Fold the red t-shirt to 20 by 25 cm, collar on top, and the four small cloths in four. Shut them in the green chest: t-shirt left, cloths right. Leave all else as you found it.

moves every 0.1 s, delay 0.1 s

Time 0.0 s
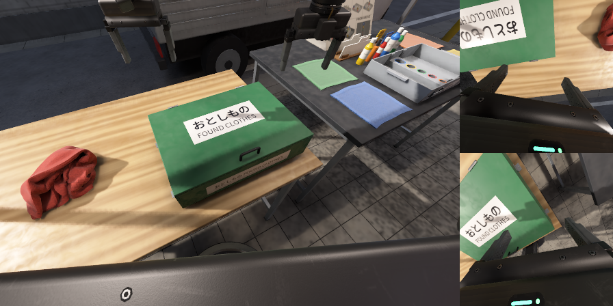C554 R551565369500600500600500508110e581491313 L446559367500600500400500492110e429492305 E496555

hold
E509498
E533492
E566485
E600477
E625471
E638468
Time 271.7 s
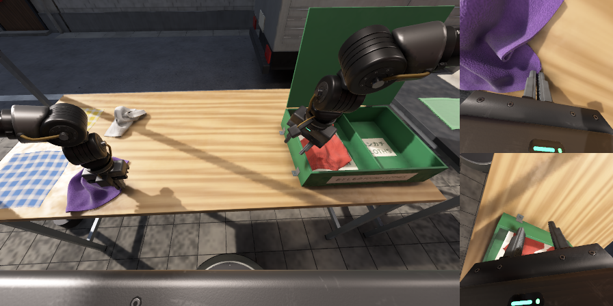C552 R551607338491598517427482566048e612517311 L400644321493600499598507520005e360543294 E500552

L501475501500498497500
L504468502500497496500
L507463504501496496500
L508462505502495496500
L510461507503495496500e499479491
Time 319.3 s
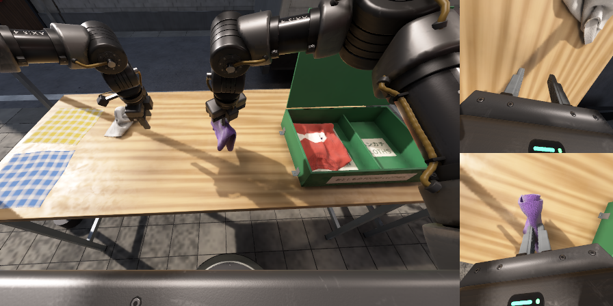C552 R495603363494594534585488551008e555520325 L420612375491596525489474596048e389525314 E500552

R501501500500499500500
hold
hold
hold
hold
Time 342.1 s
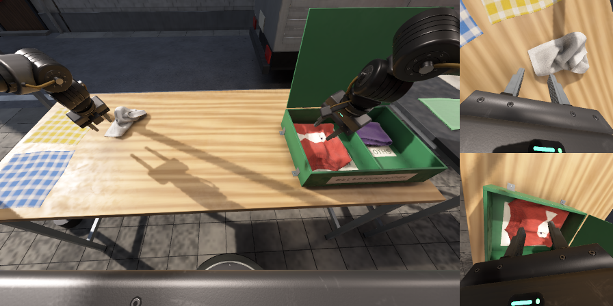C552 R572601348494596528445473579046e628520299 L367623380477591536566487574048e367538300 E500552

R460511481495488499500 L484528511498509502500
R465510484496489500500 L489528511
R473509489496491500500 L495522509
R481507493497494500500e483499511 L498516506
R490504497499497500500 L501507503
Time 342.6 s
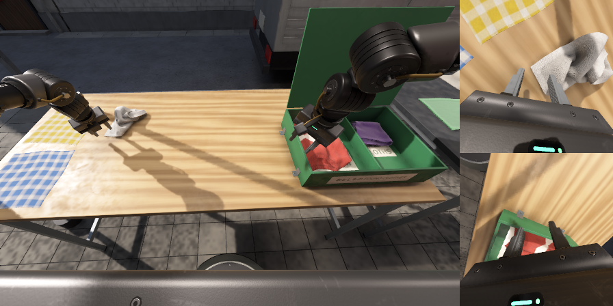C552 R554606339491598518429481568049e616520309 L359636385479591536575491565048e369548303 E500552

R497501498
L500500500
L500500500500501500500
hold
hold
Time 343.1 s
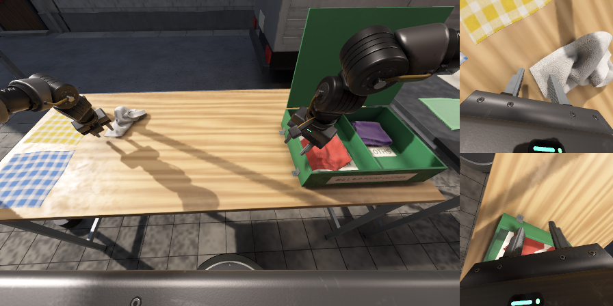C552 R551607338490598517427481566049e613519311 L359638386479591536576491565048e369549305 E500552

L499501500
L498503502
L497506503
L497508504
L496508504
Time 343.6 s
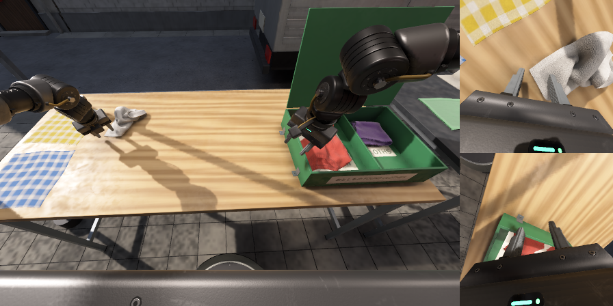C552 R551607338490598517427481566049e613519311 L358640386480591536576491565048e370550305 E500552

L496507504
L497505503
L499503502
L500503501
L499502500
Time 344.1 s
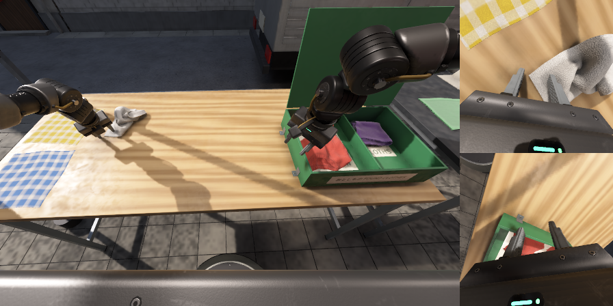C552 R551607338490598517427481566049e613519311 L357643388480591536576491565048e372553307 E500552

L499503500
L499503501500500500503
L500503501500500500489
L502503503
L503503504500500500474
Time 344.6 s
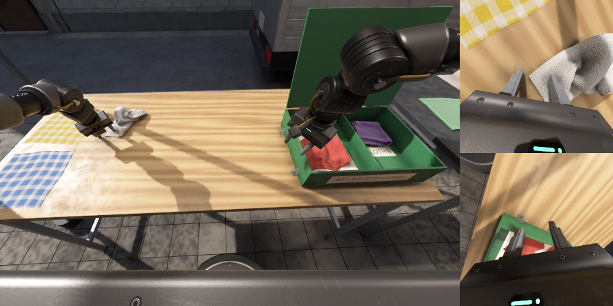C552 R551607338490598517427481566049e613519311 L357643388479591536576492565051e372554308 E500552

L505503505
L506502505500500499490
L505502504500500499490
L505502505500500500490
L505502505500500500490
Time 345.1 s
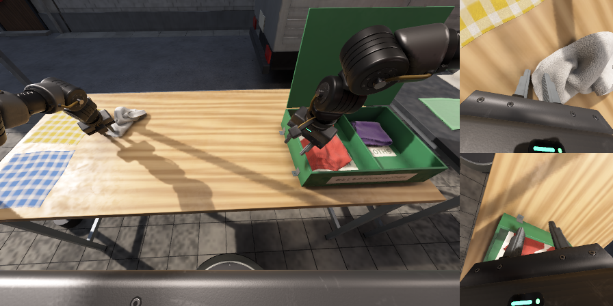C552 R551607338490598517427481566049e613519311 L359643390479591536576491565026e374554309 E500552

L504502504500500500490
L501503501500500500493
L500503500500500500492
L500503500500500500492
hold
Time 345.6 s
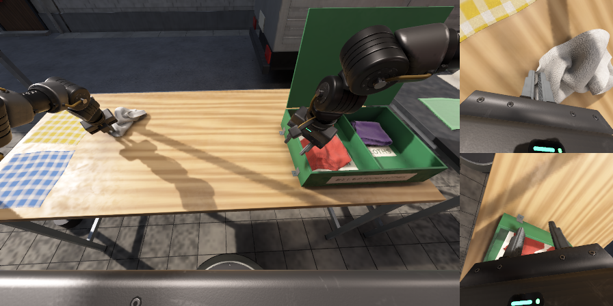C552 R551607338490598517427481566049e613519311 L360643392479591537576491565007e376554310 E500552

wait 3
L500494500
L500486499499499499500
L501475499
L503466498500499498500
L506460499
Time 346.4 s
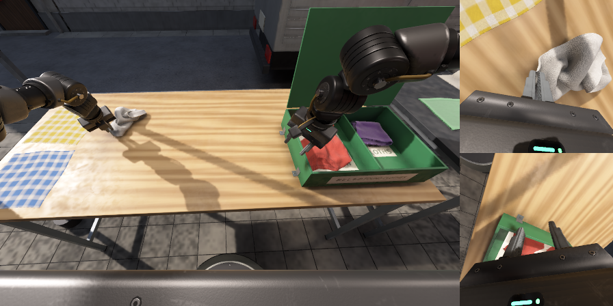C552 R551607338491598517427481566049e613519310 L361638391480591536575491565007e375551309 E500552

L508460498500499498500
L511462498500500497500
L514462498500500496500
L518463497501500496500
L522463496501500496500
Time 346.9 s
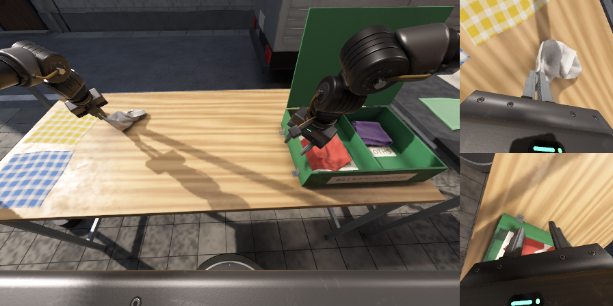C552 R551607338490598517427481566049e613519310 L365619390484592536574487566007e372540306 E500552

L526463496502500495500
L529464496502500495500e500477494
L532466495501500496500e502479495
L534466495501500496500e504482498
L535468495501500495500e505484499
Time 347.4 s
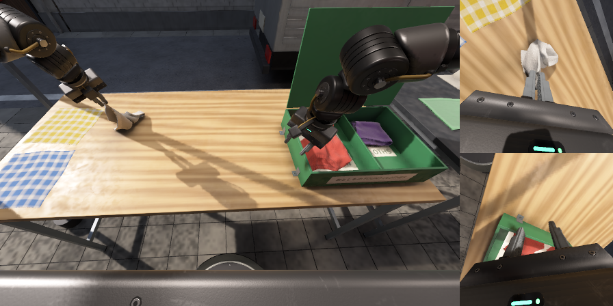C552 R551607338491598517427481566049e613519311 L379600389491591539573479565007e371529302 E500552

L536470496501500495500
L538471496501500496500
L538473496501500496500
L538475496502500495500e510480500
L537477497502500495500e511480500
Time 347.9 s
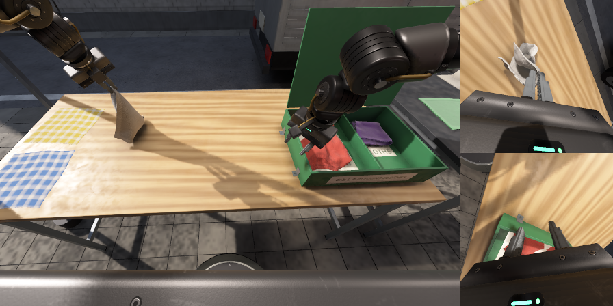C552 R551607338490598517427481566049e613519311 L397585386497591541571473565007e375521302 E500552

L536479497501500496500e513484503
L536482498500500496500e514489506
L536483499499500496500e516488506
L537483499499501496500e519482504
L537483499499501496500e520482504
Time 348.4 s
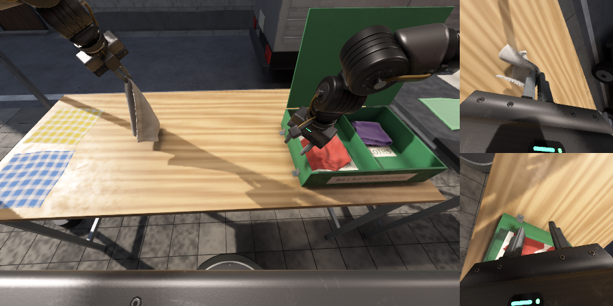C552 R551607338491598517427481566049e613519311 L416575385504590543569467565007e381513304 E500552

L537483498499501496500e520486505
L539483498499500496500
L539484499499500496500
L540485499499501496500
L540485499499501496500
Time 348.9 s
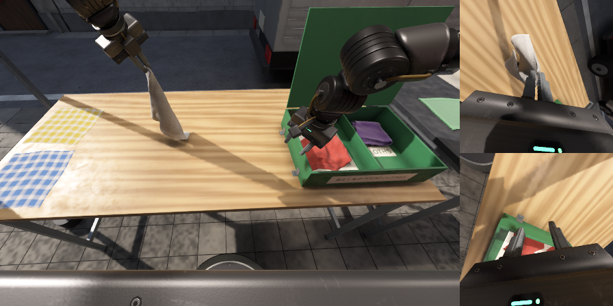C552 R551607338490598517427481566049e613519311 L435566385510591541567463565007e392506307 E500552

L541485499499500496500
L541486500500500496500
L543488499500501496500
L543488499499501496500
L544489500499500496500e531492506
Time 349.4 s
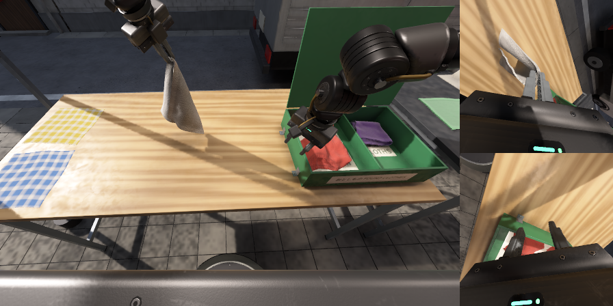C552 R551607338490598517427481566049e613519311 L456559385517590540565459565007e405503311 E500552

L545490500499500496500
L545491500500500496500
L546492500499501496500
L546493501499501496500
L546495501499501496500
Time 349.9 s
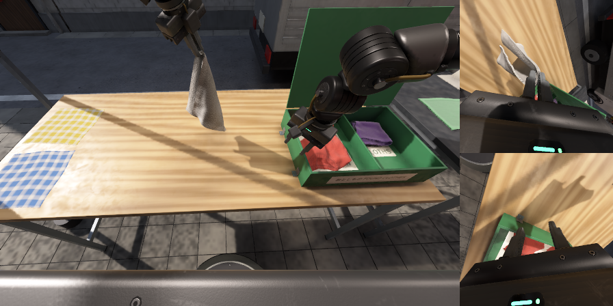C552 R551607338491598517427481566049e613519311 L479554385523590538562456565007e421501314 E500552

L543496501500500496500
L538497500500500497500
L529498500500500498500
L520499500500500498500
L510500501
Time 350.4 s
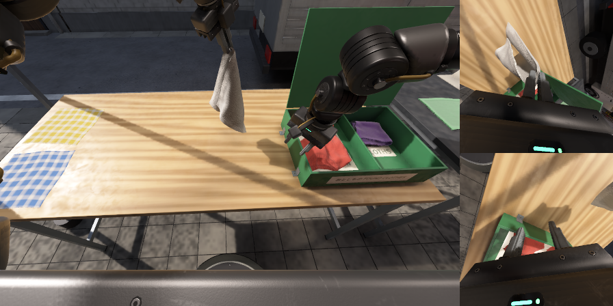C552 R551607338490598517427481566049e613519311 L499553385528589537560454565007e437501316 E500552

hold
hold
hold
hold
hold
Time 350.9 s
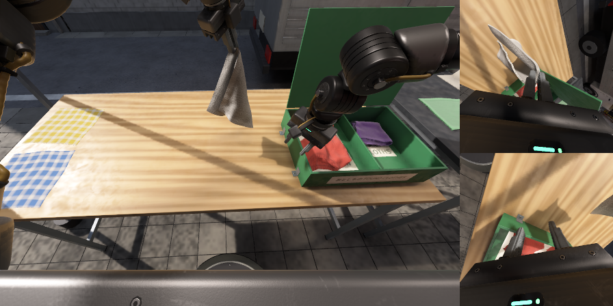C552 R551607338490598517427481566049e613519311 L502553385529588537560453565007e440502316 E500552

hold
hold
hold
hold
hold
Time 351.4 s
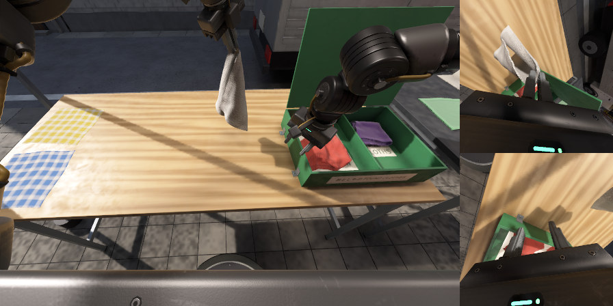C552 R551607338490598517427481566049e613519311 L502553385529588537560453565007e439502316 E500552

hold
hold
hold
hold
hold
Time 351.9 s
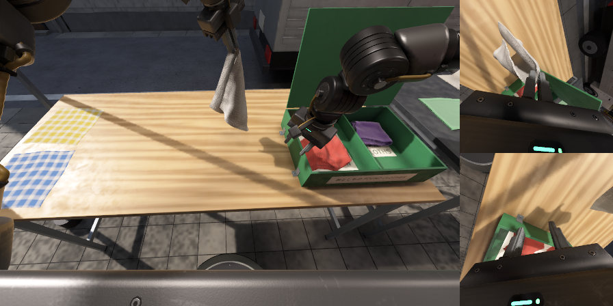C552 R551607338490598517427481566049e613519311 L502553385529588537560453565007e439502316 E500552

hold
hold
hold
hold
hold
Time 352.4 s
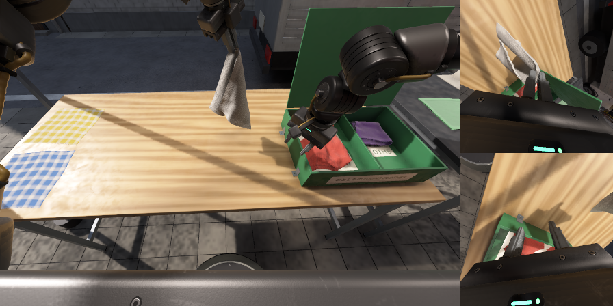C552 R551607338490598517427481566049e613519311 L502553385529588537560453565007e439502316 E500552

hold
hold
hold
hold
hold
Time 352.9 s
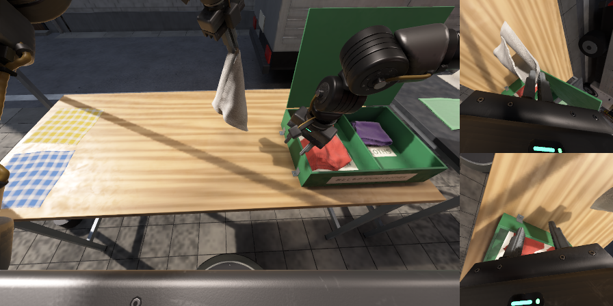C552 R551607338490598517427481566049e613519311 L502553385529588537560453565007e439502316 E500552

hold
hold
hold
hold
hold
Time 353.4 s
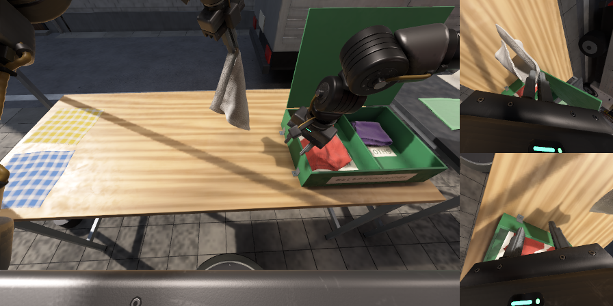C552 R551607338490598517427481566049e613519311 L502553385529588537560453565007e439502316 E500552

hold
hold
hold
hold
hold
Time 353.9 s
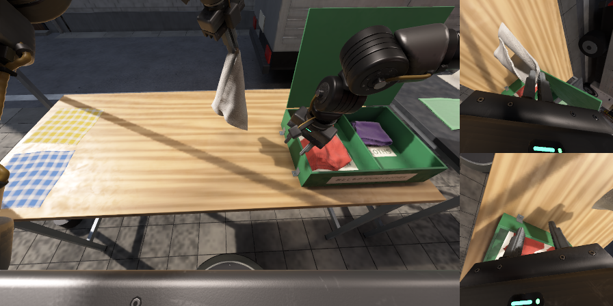C552 R551607338490598517427481566049e613519311 L502553385529588537560453565007e439502316 E500552

hold
hold
hold
hold
hold
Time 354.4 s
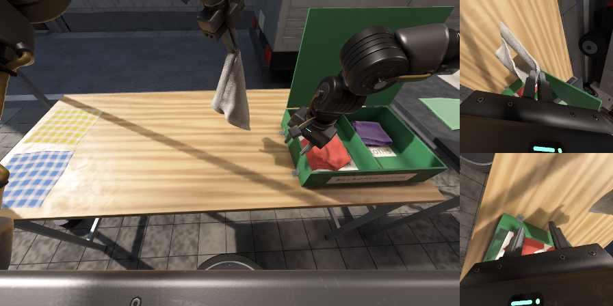C552 R551607338490598517427481566049e613519311 L502553385529588537560453565007e439502316 E500552

hold
hold
hold
hold
hold
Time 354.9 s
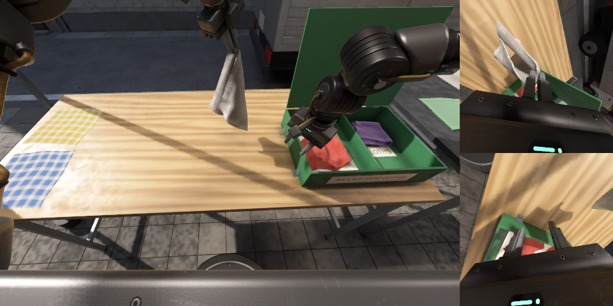C552 R551607338490598517427481566049e613519311 L502553385529588537560453565007e439502316 E500552

hold
hold
hold
hold
hold
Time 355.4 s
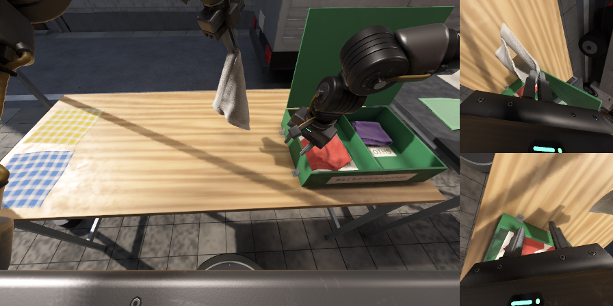C552 R551607338490598517427481566049e613519311 L502553385529588537560453565007e439502316 E500552

hold
hold
hold
hold
hold
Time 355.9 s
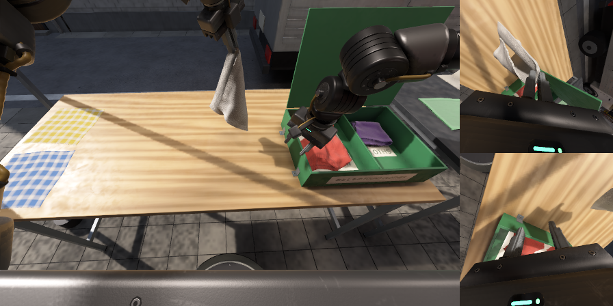C552 R551607338490598517427481566049e613519311 L502553385529588537560453565007e439502316 E500552

hold
hold
hold
hold
hold
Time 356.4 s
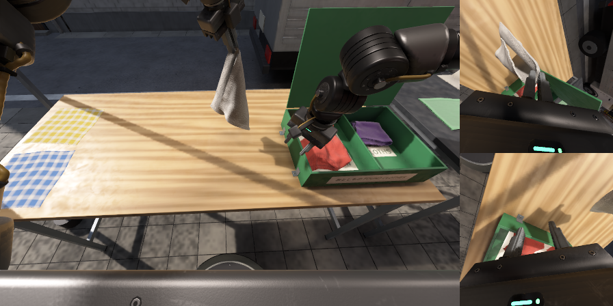C552 R551607338490598517427481566049e613519311 L502553385529588537560453565007e439502316 E500552

hold
hold
hold
hold
hold
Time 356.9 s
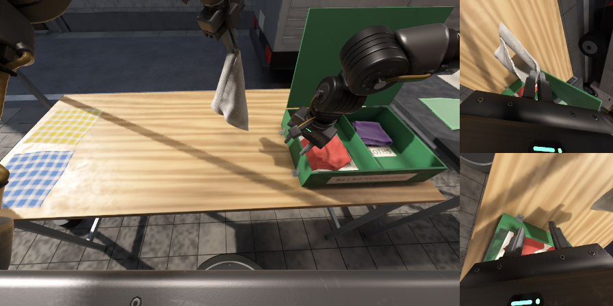C552 R551607338490598517427481566049e613519311 L502553385529588537560453565007e439502316 E500552

hold
hold
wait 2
L502499497501503501500
L504499494502506502500
L506499491503510503500
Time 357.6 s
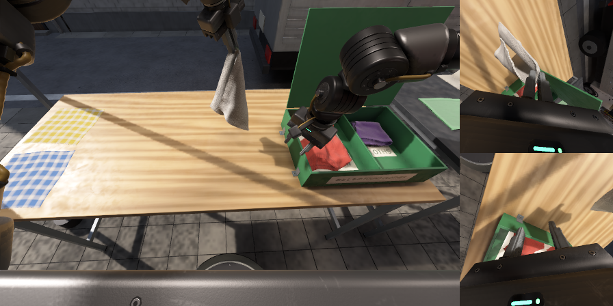C552 R551607338490598517427481566049e613519311 L502553385529588537561453564007e439502316 E500552

L508500489503512503500
L509500488504514504500
L509500487504515505500
L509500486504516505500
L508500486504516504500e497493496
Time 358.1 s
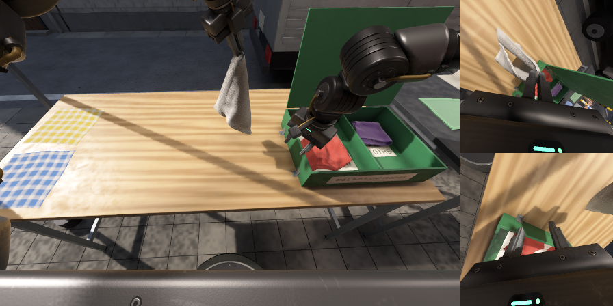C552 R551607338490598517427481566049e613519311 L506553380531588536576454547007e438500315 E500552

L507500486504516504500
L507500486504516505500
L507501486505516505500
L507501486505515504500
L505501487504515504500
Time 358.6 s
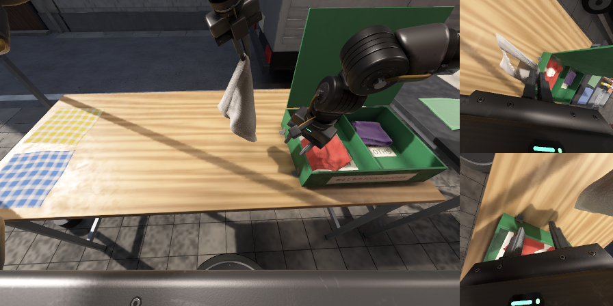C552 R551607338490598517427481566049e613519311 L510553373533588534589459520007e437497313 E500552

L505500487504516504500
L504501486504516505500
L504501486504516504500
L504502486504516504500
L503503487504516504500
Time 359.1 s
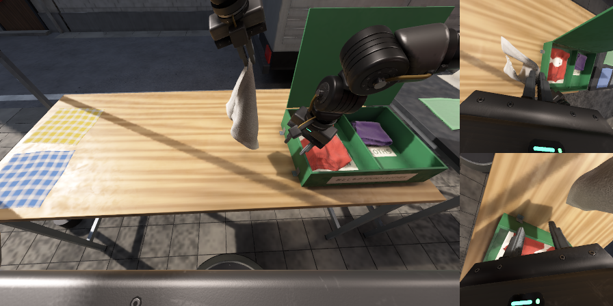C552 R551607338490598517427481566049e613519311 L513554366535588531594466491007e435495311 E500552

L502504487504516504500
L503504487504516504500
L503505486504516504500
L503506486504516504500
L502506487504516504500
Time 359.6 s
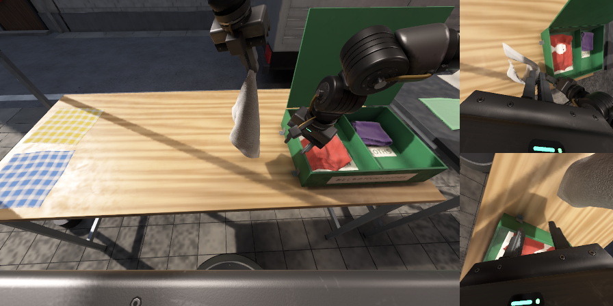C552 R551607338490598517427481566049e613519311 L514556359537589527589474463007e433494311 E500552

L502506487504515504500
L501506488503514503500e498496497
L501505489503513503500
L500504492502510502500
L500503494502507502500
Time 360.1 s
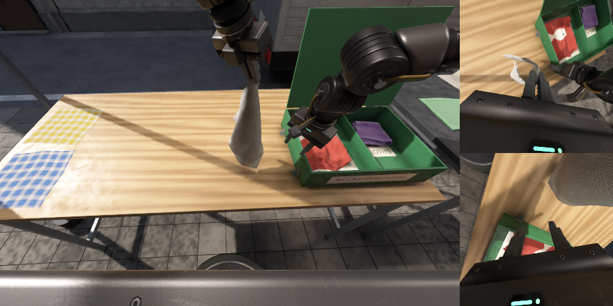C552 R551607338490598517427481566049e613519311 L515559353538590523578483440007e432493309 E500552

hold
L500500499
hold
hold
L497505497499501500500
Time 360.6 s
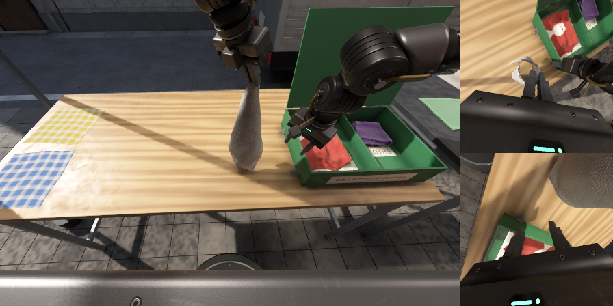C552 R551607338490598517427481566049e613519311 L515560351538590523574485435007e431492309 E500552

L493512495499502500500
L488519493498503501500
L485523493498503501500
L482526493497503502500
L479527495497502502500
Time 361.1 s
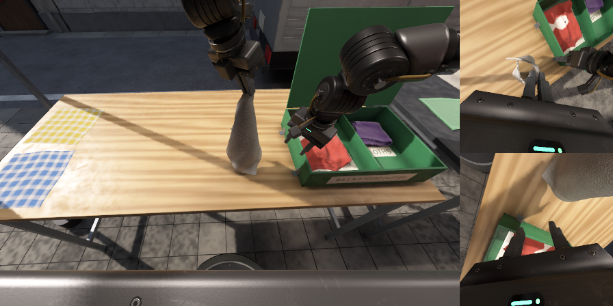C552 R551607338490598517427481566049e613519311 L511566349537591519572484433007e427496311 E500552

L477527496498502503500
L475527497498501504500
L474526498498500505500
L473526498497500505500
L473526498497500504500
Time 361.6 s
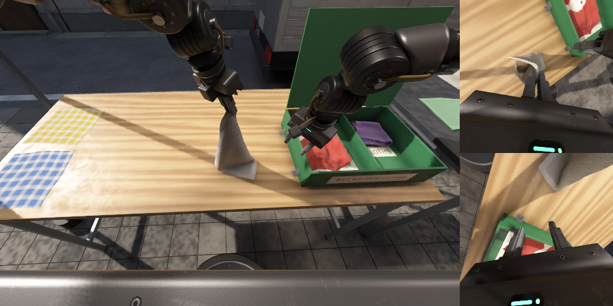C552 R551607338490598517427481566049e613519311 L499580347533593515572486432007e420502314 E500552

L472525498498500504500e486508502
L471525498498500505500e487507501
L471524498498500505500e487508501
L472525498498500504500e487511502
L472525499498500504500
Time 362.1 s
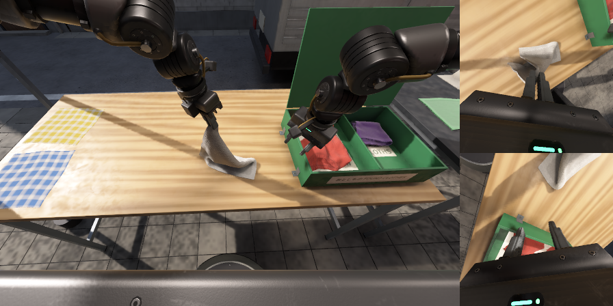C552 R551607338490598517427481566049e613519311 L485593346525596511573488432007e413506316 E500552

L473526499498500504500
L472526499498500505500
L473525498498500505500
L473525498498500505500
L473525498499500504500
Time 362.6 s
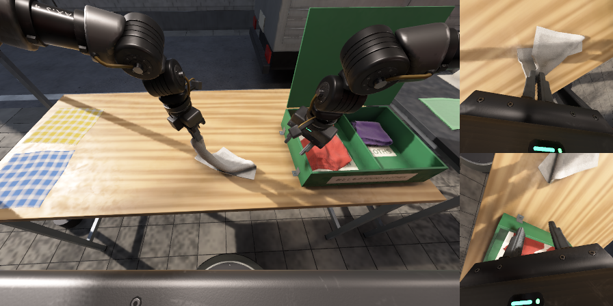C552 R551607338490598517427481566049e613519311 L471606346518598507573491433007e407513317 E500552

L473526498499500504500
L472525499498500504500
L472525499498500505500
L472524499498500505500e493509501
L472524498498500505500e492511501
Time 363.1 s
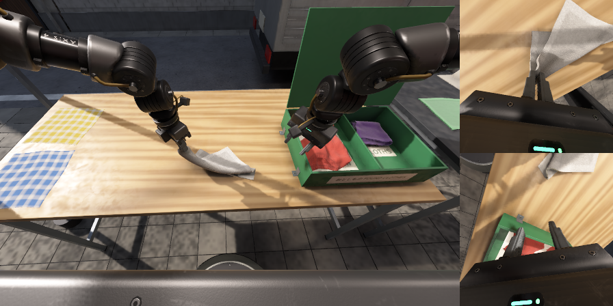C552 R551607338490598517427481566049e613519311 L457619345511599504574495433007e401520318 E500552

L471522499499500504500e487520501
L471522499499500504500e484522500
L472519499499500504500
L475517498498500504500
L482512499499500503500
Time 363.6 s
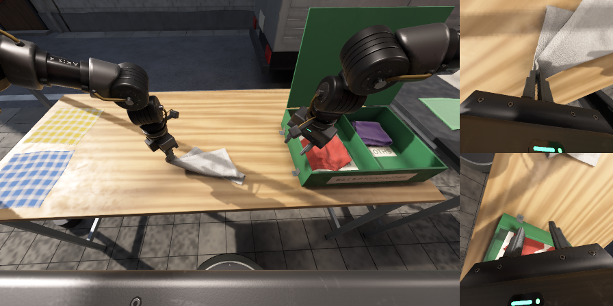C552 R551607338490598517427481566049e613519310 L443631344503600501574498433007e395528318 E500552

L488508499499500502500e495510500
L494504499
L497501500500500501500
hold
hold
